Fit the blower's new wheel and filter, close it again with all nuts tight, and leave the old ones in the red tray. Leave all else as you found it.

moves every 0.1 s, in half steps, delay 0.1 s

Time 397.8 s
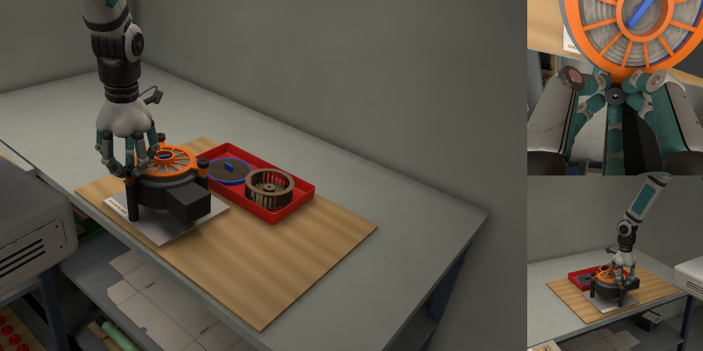C532 R441624446500600500516500401027t500477646i522497645m514516646r488517646l479495645e430475393

R500470497t500489500i512493501m506510501r493510501l489496501
R500450490t500489500i512494501m506509501r493510501l489496501
R498434484t500490500i511495500m506509500r493509500l490497500
R497420480i506498500
R496414475m502504500l497499500
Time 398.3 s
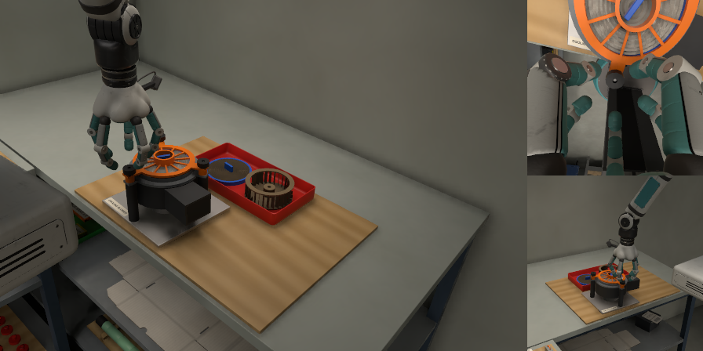C532 R440615444500600500516500401062t500460647i538488647m523531647r477532647l462488647e428469386

R496418475r499501500
R496428478
R497444482500500500500
R498458484
R500476490
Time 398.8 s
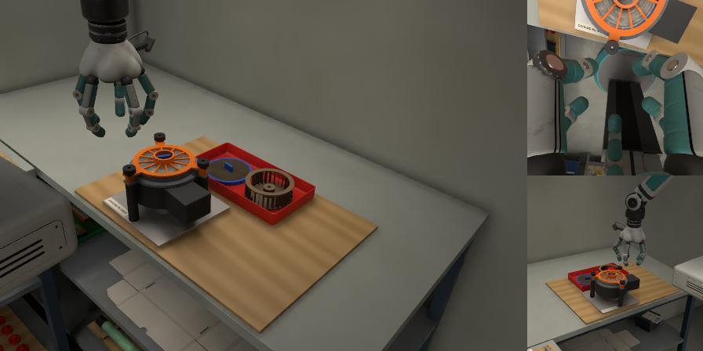C532 R439595439500600500516500401070t500457646i541487647m525535647r475535647l459487647e424461367

hold
hold
hold
R500498497
hold
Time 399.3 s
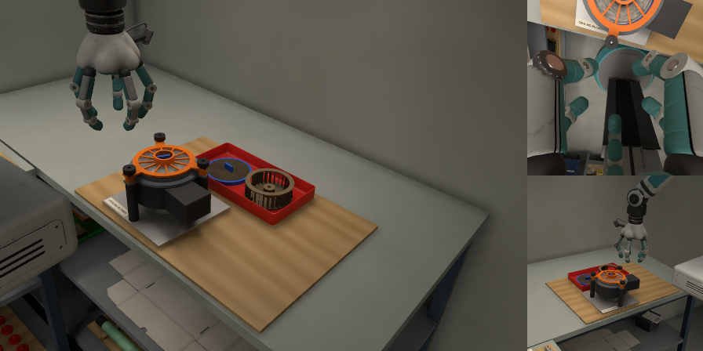C532 R439592438500600500516500401070t500457646i541487647m525535647r475535647l459487647e423460365

hold
hold
hold
hold
hold
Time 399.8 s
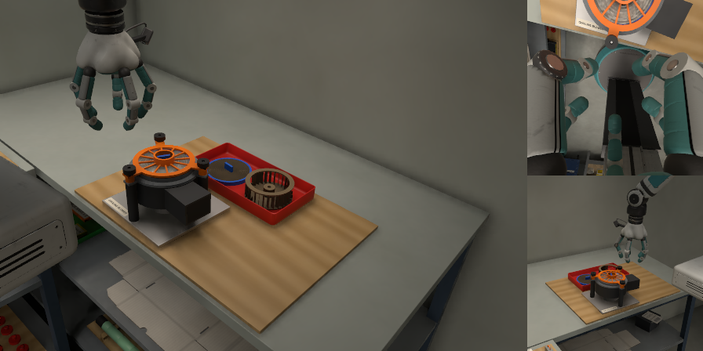C532 R439592438500600500516500401070t500457646i541487647m525535647r475535647l459487647e423460365

hold
hold
hold
hold
hold
